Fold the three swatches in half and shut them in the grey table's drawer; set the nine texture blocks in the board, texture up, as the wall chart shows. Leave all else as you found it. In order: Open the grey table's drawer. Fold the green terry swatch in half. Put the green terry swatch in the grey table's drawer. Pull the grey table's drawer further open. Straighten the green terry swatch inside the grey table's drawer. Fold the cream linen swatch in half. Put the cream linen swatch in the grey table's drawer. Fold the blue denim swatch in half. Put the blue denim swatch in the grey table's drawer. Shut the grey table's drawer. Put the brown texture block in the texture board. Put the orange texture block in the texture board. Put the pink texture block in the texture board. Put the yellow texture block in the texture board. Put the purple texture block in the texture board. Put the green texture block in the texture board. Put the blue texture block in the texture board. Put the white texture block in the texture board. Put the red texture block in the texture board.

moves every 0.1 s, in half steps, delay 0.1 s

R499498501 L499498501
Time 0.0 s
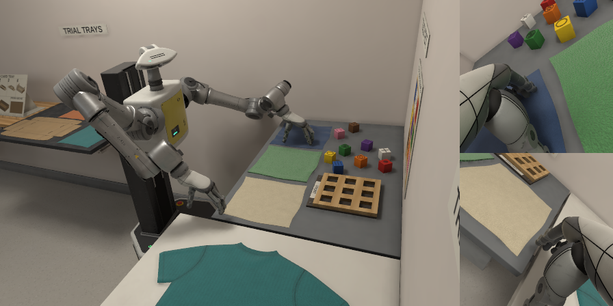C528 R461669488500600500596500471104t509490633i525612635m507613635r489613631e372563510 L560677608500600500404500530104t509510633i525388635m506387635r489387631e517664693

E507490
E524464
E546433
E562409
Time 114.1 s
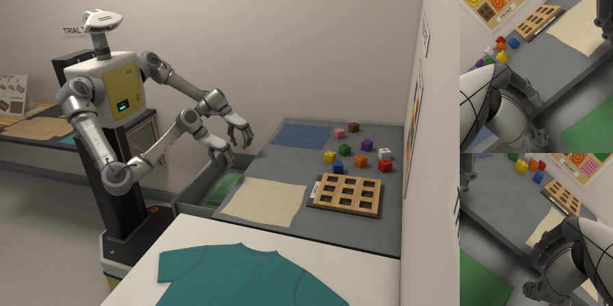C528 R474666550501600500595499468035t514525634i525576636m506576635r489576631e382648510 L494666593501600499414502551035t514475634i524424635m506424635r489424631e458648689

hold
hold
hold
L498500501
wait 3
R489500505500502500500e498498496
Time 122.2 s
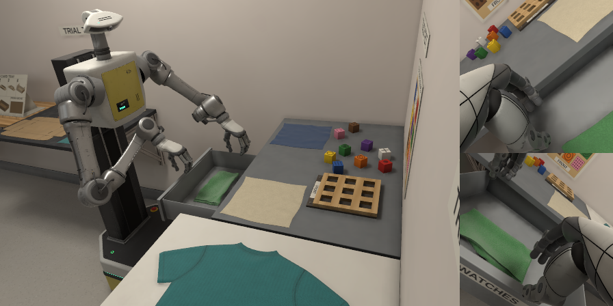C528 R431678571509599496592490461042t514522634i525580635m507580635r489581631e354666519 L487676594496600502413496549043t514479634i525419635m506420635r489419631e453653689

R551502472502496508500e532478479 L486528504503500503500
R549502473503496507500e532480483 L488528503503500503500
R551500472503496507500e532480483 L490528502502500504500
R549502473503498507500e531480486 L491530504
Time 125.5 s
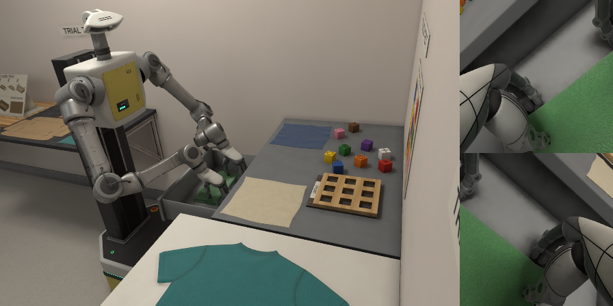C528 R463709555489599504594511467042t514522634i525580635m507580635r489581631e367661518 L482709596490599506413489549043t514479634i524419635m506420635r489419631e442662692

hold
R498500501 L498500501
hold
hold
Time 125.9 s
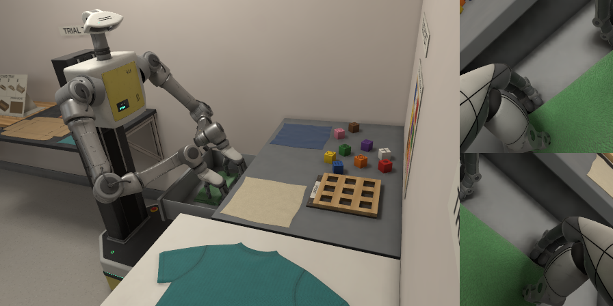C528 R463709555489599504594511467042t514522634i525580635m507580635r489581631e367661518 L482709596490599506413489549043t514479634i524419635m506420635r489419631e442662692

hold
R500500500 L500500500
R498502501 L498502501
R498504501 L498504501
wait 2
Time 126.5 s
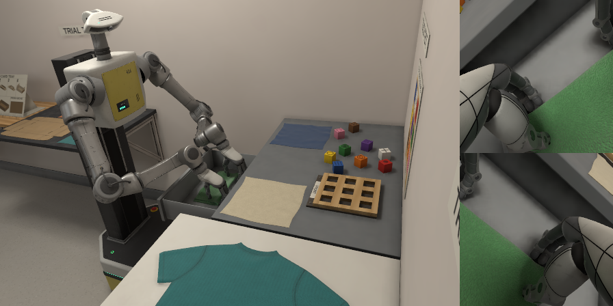C528 R463710555489599504594511467042t514522634i525580635m507580635r489581631e367661518 L482710596490599505413489549043t514479634i524419635m506420635r489419631e442662692

hold
R498500501 Li501500500
Rt500499500 Lt500499500
R498502501
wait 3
R496500502t500503500i500498500m500498500r500498500 L496500502t500497500i500502500m500502500r500503500
R493500503t501505500i500496500m500495500r500495500 L493500503t501495500i500505500m500505500r500505500
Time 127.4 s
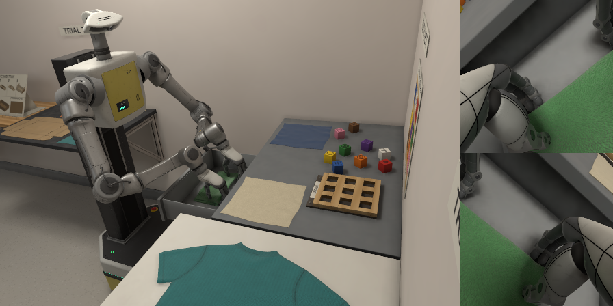C528 R463710555490599504594511467043t514521634i525580635m507580635r489581631e366661518 L482710596490599505413489548043t514479634i525420635m506420635r489419631e442662692

R493500503t501505500i500495500 L491500504t501495500r500505500
R493500503t501505500i500496500m500495500r500495500 L493500503t501496500i500505500m500505500r500505500
R493500503t501504500i500495500m500495500r500495500 L493500503t501496500i500505500m500505500r500505500
R493500503t501505500i500496500m500495500r500495500 L493500503t501496500i500505500m500505500r500505500
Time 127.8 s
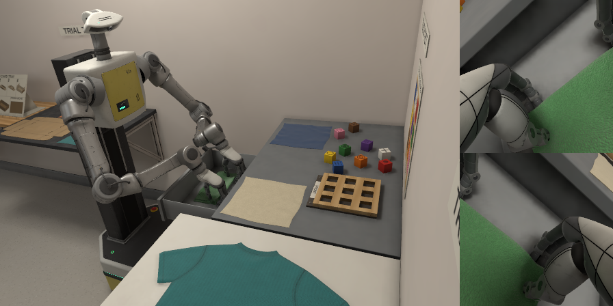C528 R461710556489599504594511467031t515527634i525575635m507574635r489575631e366662518 L481710597490599506413489549032t515474634i525426635m506426635r489426631e441663693

R493498503t501505500i500495500m500495500r500495500 L493500503t501496500i500505500m500505500r500505500
R493498503t501504500i500495500m500495500r500495500 L493498503t501496500i500505500m500505500r500505500
R493500503t501504500i500495500m500495500r500495500 L493500503t501496500i500505500m500505500r500505500
R493500503t501504500i500495500m500495500r500495500 L492500502t501496500i500505500m500505500r500505500
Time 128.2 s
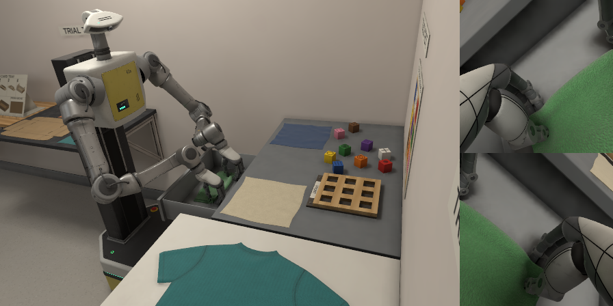C528 R460710556489599504594511467020t515532634i525569635m507567635r489568631e365662518 L479710598490599506413489549021t515469634i525432635m506432635r489432632e441663693

R493498503t501505500i500495500m500495500r500495500 L492500502t501496500i500505500m500505500r500505500
R493500503t501505500i500494500m500495500r500495500 L490500502t501496500i500506500m500505500r500506500
R495500502t501505500i500494500m500494500r500495500 L493500503t501495500i499506500m500506500r500506500
R495500502t501506500i500493500m500494500r500495500 L495500502t501495500i499506499m500506499r500506500
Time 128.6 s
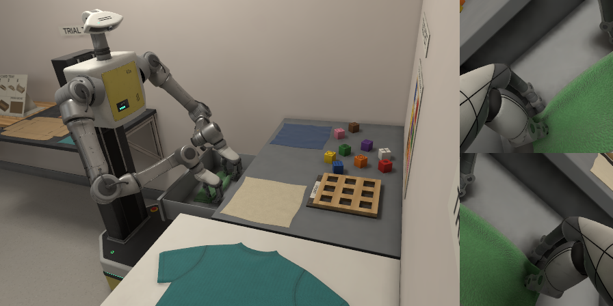C528 R459710557489599504594511467010t516536635i525562636m507562636r489561631e364663518 L478710598490599506413489549011t516465634i525438636m506438636r489440632e440663694

Rt501507499i500493499m500493499r500495500 Lt501495500i500507499m500507499r500506500
Rt501503499i499492499m499492499r500495500 Lt501493500i500507500m500507499r500506500
Ri499492499m499494499r500495500 Lt500498499i500507499m500507499
Rt502513497i498493497m499495497r500495500 Li499507498m500508498
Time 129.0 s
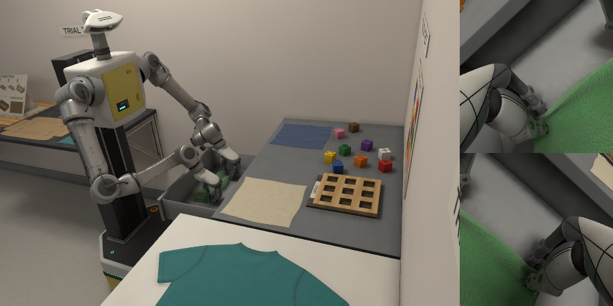C528 R459710557490599504594511467008t516534636i526558637m507558637r489555632e364663518 L478709598490599506413489549007t516464636i526442637m507441637r489447632e440663694

Rt504529490i497487494m500492495 Lt502486496i498507497m500506497
Rt505541482i495481490m499488493 Lt504470490i496513494m499508495
Rt506543479i495478489m499486492 Lt506458482i495519491m499512493
Rt506542480i494479490 Lt506457480i494522489m499514492
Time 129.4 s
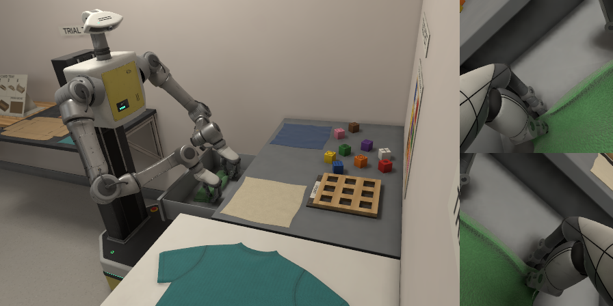C528 R459710557489599504594511467003t516537635i526556635m506558636r489552632e364663518 L478710598490599506413488549003t516463635i525444636m507442637r489448632e440663694

Rt506541480i494480490 Lt505459480
Rt506541480i495478489 Lt505459480i495523489
Rt506541480 Lt505459480
Rt506541480i495478489 Lt505459480
Rt506541480 Lt506459480
R497500499t506541480 L498500501t506459480i494523489m495515492
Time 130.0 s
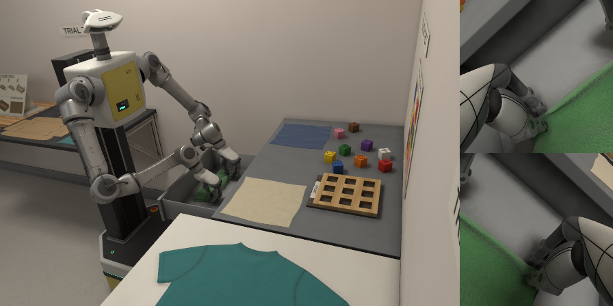C528 R459710557489599504594511467003t516538635i525556636m508558637r489552632e364663518 L478709598490599506413489548002t516461635i525445636m510442637r489448632e440663694

R496496500t506541480 L496498502t506459480
R494492501t506541480 L494494505t506459480m497516492
R492486502499500498500t505541480 L490488507499500498500t505460479
R488482503t505541480 L487482506t505460480
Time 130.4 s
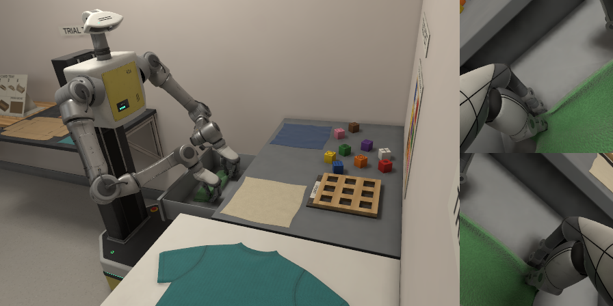C528 R458709557489599504594511467003t517539635i525556636m508558637r489552632e363663518 L477709599490599505413489549001t517460635i526444636m503443636r489448632e440663694

R487478506498500496500t505541480 L487478506498500496500t505460480
R487476506t505541480 L487476506t505460480
R487476506498500496500t505541480 L487478506499500498500t505460480
R487476506t505541480 L485478507499500498500t505460480
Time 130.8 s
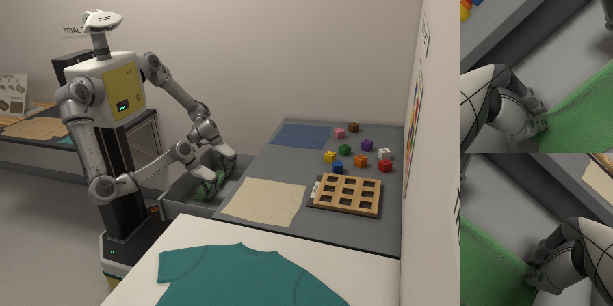C528 R455704558492600503594508467003t517539635i525557636m508559637r489552632e361663518 L474704600492600504413491549000t517460635i526444636m503443636r489448632e439664696

R485476507499500498500t505541480 L485476507498500496500t505460480
R485476507498500496500t505541480 L486476508498500496500t505460480
R485476507498500496500t505541480i495477489 L486476508498500496500t505460480
R487478506498500496500t505541480e498496492 L487478506t505460480
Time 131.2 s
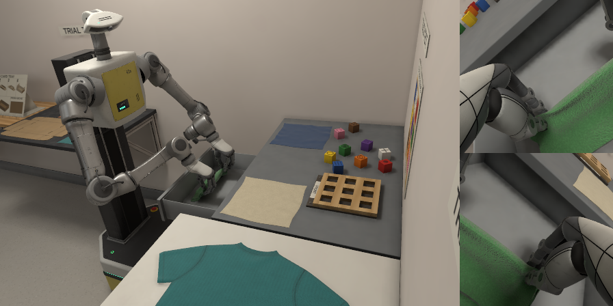C528 R453699560495600502594506467003t517539635i525557636m508559637r489552632e360663517 L472699601495600503413494549000t517460635i526444636m503443637r489448632e438664698

R488480503t505541480 L491478504499500498500t505460480
R494482501499500498500t506541480 L495482502498500496500t505460480e508494503
R500484500499500498500t506541479m497484492 L500484500498500496500t505460480
R505488498498500496500t506541479 L505488498t505461480
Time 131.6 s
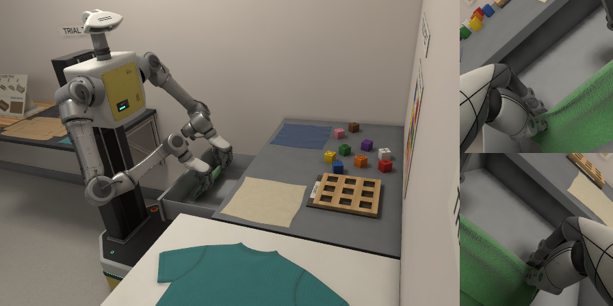C528 R452696560496600501594504467003t517539635i525557636m508559637r489552632e360663516 L470696602497600502413496549000t517460635i526444636m503443637r489448632e438663699

R513492494t506541479 L513492494499500498500t505461480
R518496492498500496500t505541480 L516496491498500496500t505461480
R520498491t506541479 L520498491t505461480
R520498491498500496500t506541479 L520498491498500496500t505461480
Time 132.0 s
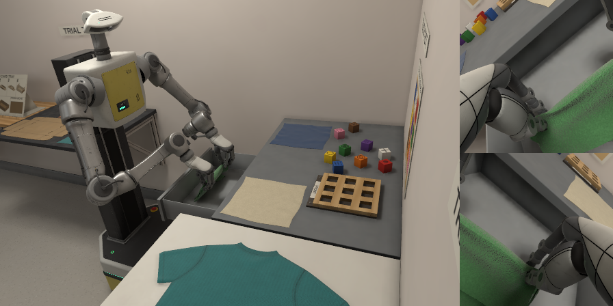C528 R455695558498600500594502467002t517539635i525557636m501557636r489550631e362662516 L474695600498600501413498549000t517460635i526444636m503443637r489448632e440662698

R522498490t505541479 L522498490t505461480
R522498490t505541479 L522498490498500496500t505461480
R522498490500500496500t505541479 L522498490t505461480
R522498490t505541479 L522498490497500497500t505461480
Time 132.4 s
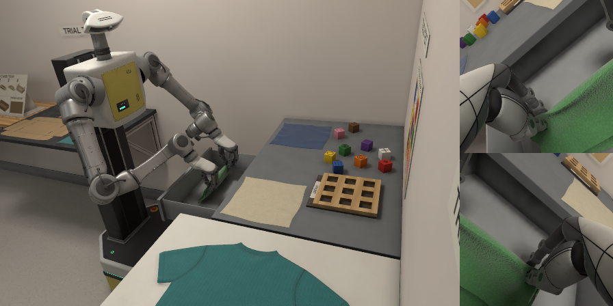C528 R460695556499600500594500467002t517539635i525557636m501557636r489550631e364661516 L479695598500600500413500549000t517460635i526444636m503443637r489448632e441662696

R520498491498500496500t505541479m504486493 L522498490t505461480
R520498491498500496500t505541479 L520500491498500496500t505461480
R520500491498500496500t505541480 L521502493t505461480
R519504489498500496500t505541479 L518504492498500496500t505461480
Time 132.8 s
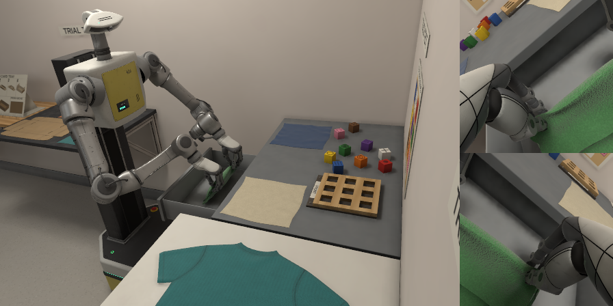C528 R465695554502600499594498467002t517539635i525557636m504558637r489551632e366660516 L483695596502600499413502549000t517460635i526444636m503443637r489448632e443661695

R518508492498500496500t505540479 L518506492498500496500t505461480
R516510493498500496500t505540479e508494498 L516510493498500496500t505461480
R516512493500500496500t505540479 L516514493498500496500t505461480
R516514491499500494500t505540480 L515516493496500495500t505461480
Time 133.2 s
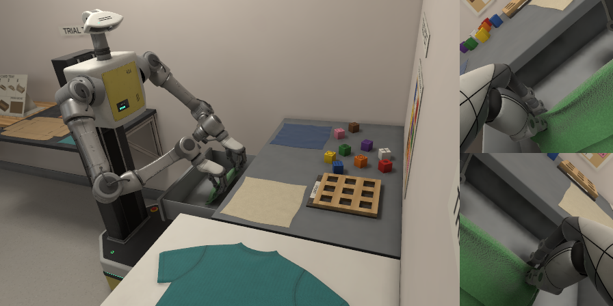C528 R469697552504600498594495467002t517539635i525557636m504558637r489551632e367660516 L488697594504600498413504549000t517460635i526444636m503443637r489448632e444661693

R515516493t505540480 L515516493496500495500t505461480
R515516493498500496500t505540480 L515516493t505461480
R515516493498500495500t505540480 L515516493498500496500t505461480e504498494
R514518492498500495500t505540480 L515516493498500495500t505461480e505498496
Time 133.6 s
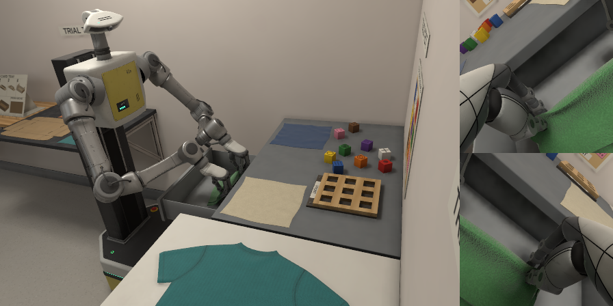C528 R473701550508600497594492467002t517540635i525557636m504558637r489552632e368660517 L492701592507600496413508549000t517460635i526444636m503443637r489448632e443661692

R513516494t505540480 L515516495498500495500t505461480
R513514494500500496500t505540480 L514516496498500496500t505461480
R513516494498500495500t505540480 L511514495498500496500t505461480
R509514496t505540480 L509512496498500496500t505461480
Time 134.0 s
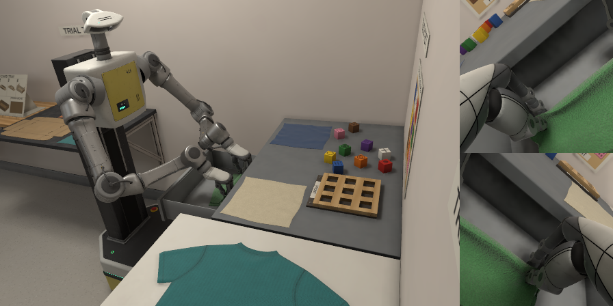C528 R476704549510599497594489467002t517540635i525557636m504558637r489552632e368660518 L495705591509599495413510549000t517460635i526444636m503443637r489448632e443661691

R505512498498500496500t505540480 L507512497497500497500t505461480
R504510498500500496500t505540480 L504510498497500497500t505461480
R502508499t505540480 L502508499t505461480
R500504500t505540480 L500506500499500498500t505461480
